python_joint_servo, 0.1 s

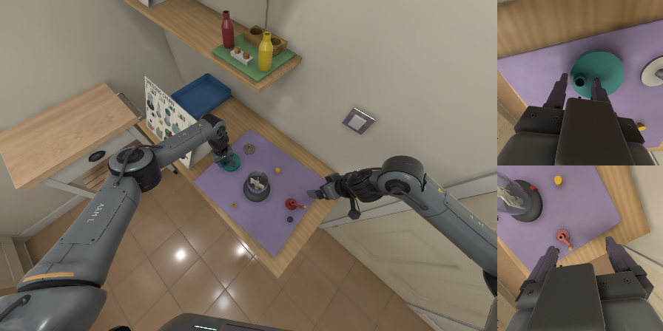R joints 55 59 -62 118 -78 -22 105, 455 -247 1065, 26 17 -95, 56 -83 0, 94. L joints 71 16 -95 48 -70 -7 155, 586 180 915, 0 0 -100, 56 -83 0, 47. Torso joints 652. Base. Camera 221 8 1684, 43 6 -90, 13 -99 0
right.servo_j([0.968, 1.030, -1.077, 2.051, -1.360, -0.380, 1.836])
right.gripper.move(0.094)
left.servo_j([1.232, 0.278, -1.655, 0.830, -1.225, -0.122, 2.709])
left.gripper.move(0.047)
torso.move(0.652)
base.move(0.000, 0.000, 0.000)

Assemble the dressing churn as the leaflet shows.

left.servo_j([1.221, 0.266, -1.659, 0.804, -1.210, -0.120, 2.694])
